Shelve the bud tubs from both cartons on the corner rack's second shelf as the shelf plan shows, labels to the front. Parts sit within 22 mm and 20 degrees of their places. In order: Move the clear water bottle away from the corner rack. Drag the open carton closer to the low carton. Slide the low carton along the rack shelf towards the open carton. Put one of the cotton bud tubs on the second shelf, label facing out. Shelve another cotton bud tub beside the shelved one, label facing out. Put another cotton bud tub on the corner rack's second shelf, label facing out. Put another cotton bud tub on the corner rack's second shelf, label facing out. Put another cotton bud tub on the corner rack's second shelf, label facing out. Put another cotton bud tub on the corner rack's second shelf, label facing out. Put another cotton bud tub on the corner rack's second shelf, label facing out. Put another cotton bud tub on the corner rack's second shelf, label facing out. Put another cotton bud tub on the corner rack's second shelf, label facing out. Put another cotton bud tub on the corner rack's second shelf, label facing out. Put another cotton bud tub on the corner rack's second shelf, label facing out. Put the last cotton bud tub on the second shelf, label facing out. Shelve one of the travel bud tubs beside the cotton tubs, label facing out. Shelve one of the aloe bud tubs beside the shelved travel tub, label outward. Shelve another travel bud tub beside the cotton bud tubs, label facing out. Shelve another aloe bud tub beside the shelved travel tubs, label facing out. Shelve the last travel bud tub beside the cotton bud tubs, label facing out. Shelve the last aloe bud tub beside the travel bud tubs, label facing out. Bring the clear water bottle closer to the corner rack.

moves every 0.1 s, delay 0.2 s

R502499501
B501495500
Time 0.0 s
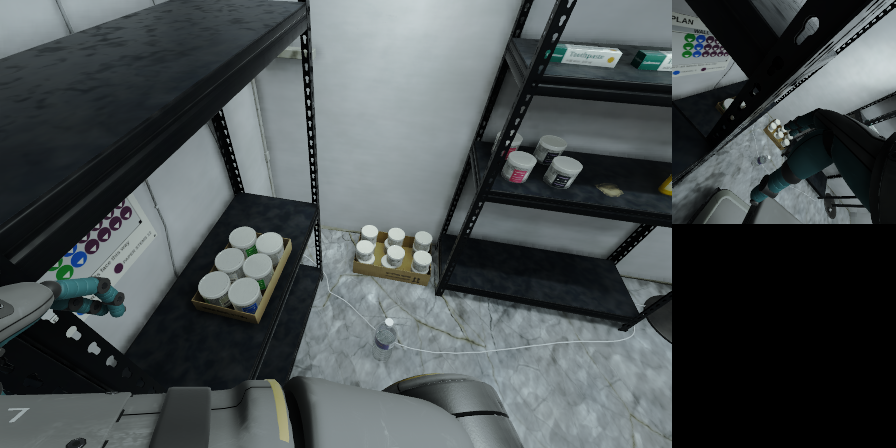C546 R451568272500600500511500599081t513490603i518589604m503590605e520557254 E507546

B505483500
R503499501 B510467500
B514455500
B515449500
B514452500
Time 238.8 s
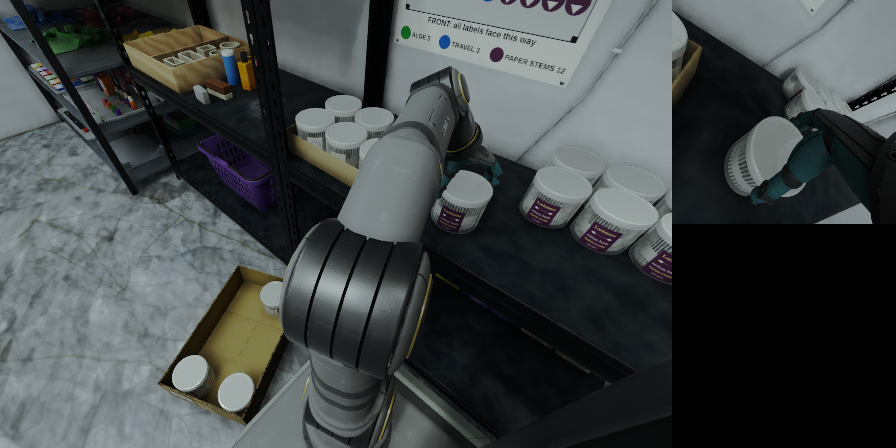C547 R562595360500600500597500524081t513490602i518592602m503589605e507549278 E452547

hold
R500497501
R500492500
R500482500
R500470500
R500457501
R500446501
R500443501
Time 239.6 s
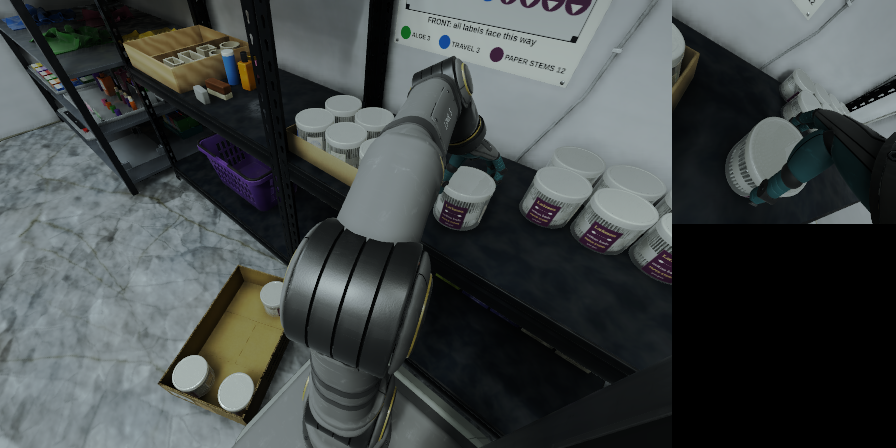C547 R562591360500600500597500524081t513488602i518591602m503588606e507549279 E452547

R499448500
R499460500t498513503i499492503m502491501
hold
R500489500
hold
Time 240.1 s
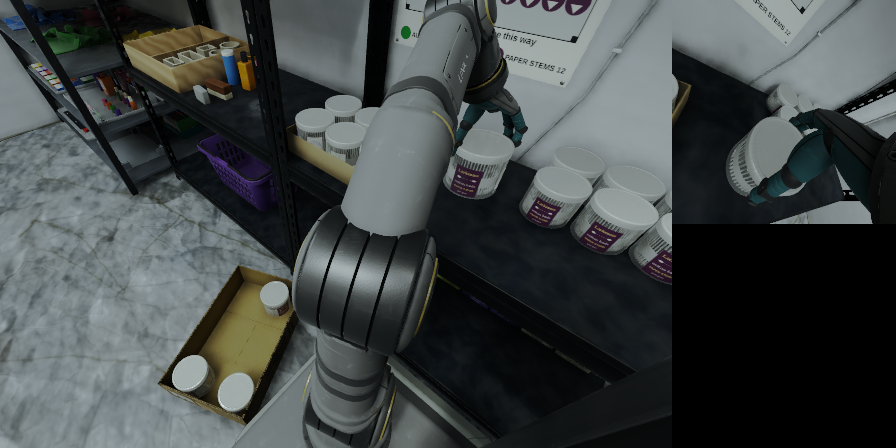C547 R562573360500600500597500524081t513489603i518592602m503589606e509549282 E452547

hold
hold
R506499484502490497500
R514500468504480495500
R525500456505474495500t500513503
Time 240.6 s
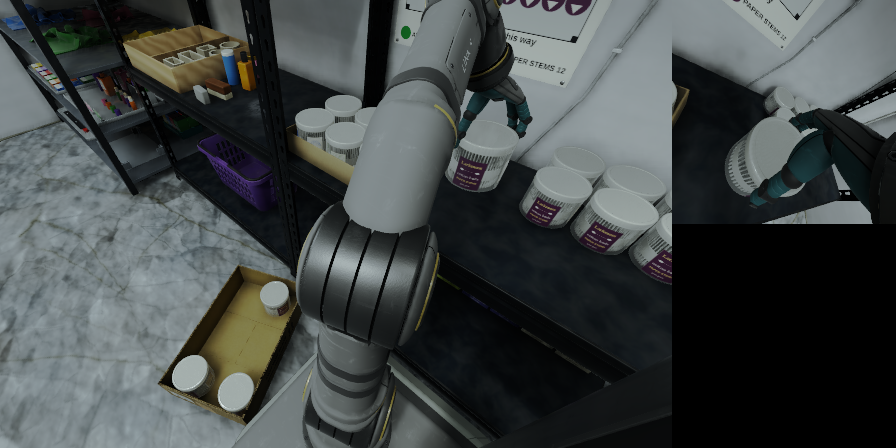C547 R562569360500600500597500524081t512488602i518593602m504588606e509549283 E452547

R535501455505475497500
R544501458504478499500
R551501460503482500500
R558502461501486502500
R563502462500490503500
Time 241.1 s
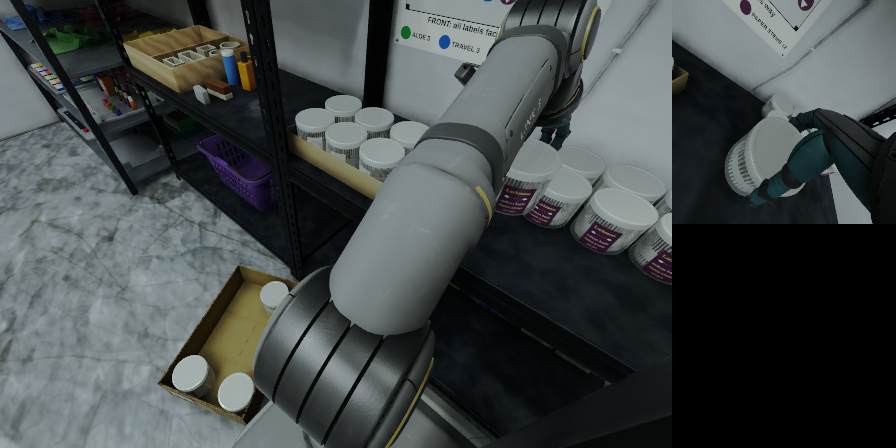C547 R574569344503600506585494553081t512488602i518593602m504588606e505550268 E452547

R568502463498495504500
R571501463497499503500
R572501461495504503500
R571501459494509502500e547512558
R568505453492517501500
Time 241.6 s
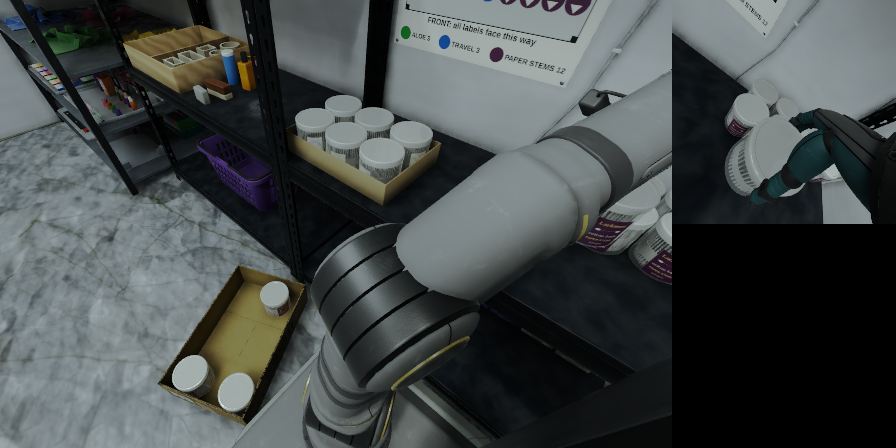C547 R599570330497600506579499561081t512488602i518593602m504588606e513549277 E452547

R565511447492524500500t501512503i498491503m500490501
R558523440494532499500
R550533438497536497500
R545542446500533495500
R543546458502526495500
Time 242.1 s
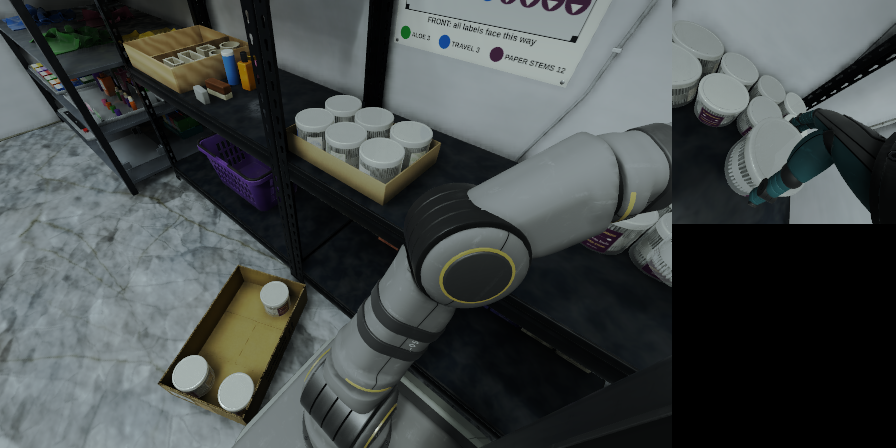C547 R625575310495600498593505537081t514488602i518593602m503588606e531555294 E452547

R541543476502517496500
R537536490t498513502
R528528499
R519522502
R510513502
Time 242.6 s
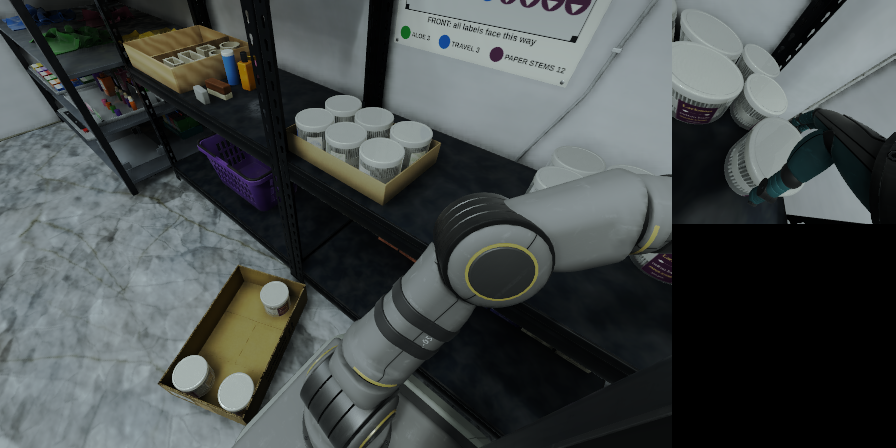C547 R642591297500600500600500509081t514489603i517593602m503588606e539560297 E452547

Rt497509501i500489503m502488500
R501502501
hold
R500501501
hold
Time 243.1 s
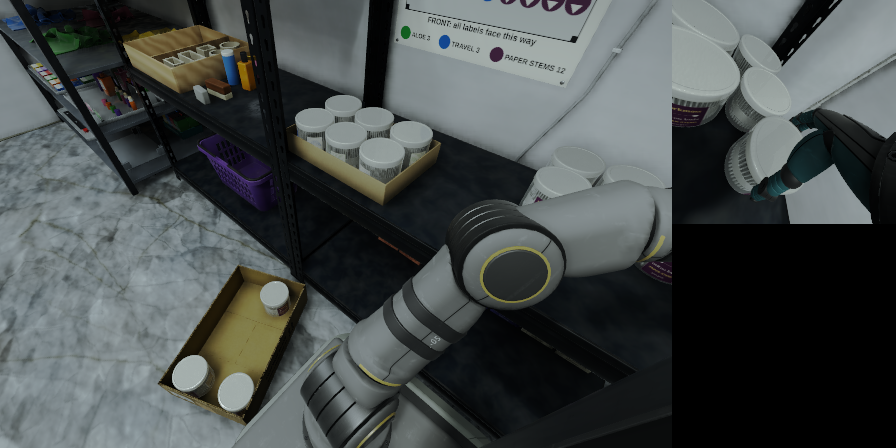C547 R646595297500600500600500508081t513491603i518593602m504589605e543562298 E452547

Rt499504501i499495502m500494501
Rt501500500i500500501m500500501
R500500501t500499500i500501500m500501500
Rt500499500i500500499m500501499
Rt500499500i500500499m500502498
Rt500500501i500502498m500503498
Rt500494497i500509494m500508495
Rt500490494i500510493m500509494
R499494501t500491493i499507495
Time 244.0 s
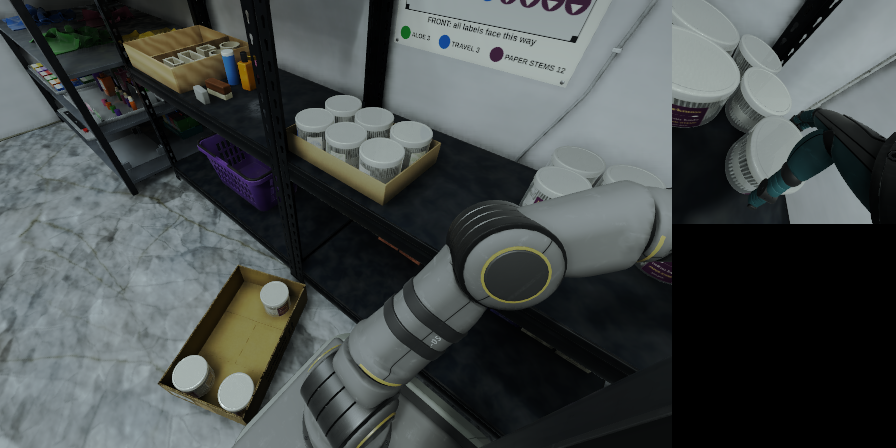C547 R646595297500600500600500508081t513485602i518597599m503593604e543563298 E452547

R499484500t499496497i499501499m500502499
R495474499i500501500m500501500
R489469498i500499501
R482469497t500499498m500502498
R479472496t500499499i500497502
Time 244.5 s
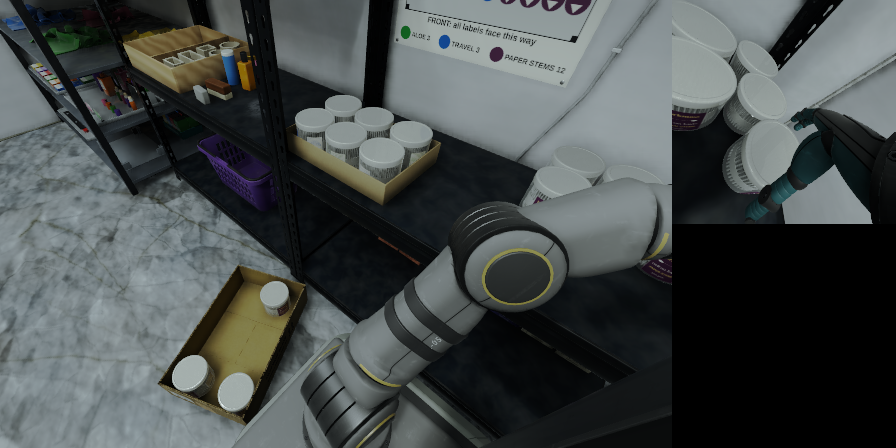C547 R646591297500600500600500508081t512477596i518605594m503601599e544563297 E452547

R481478496
R487487498
hold
hold
hold
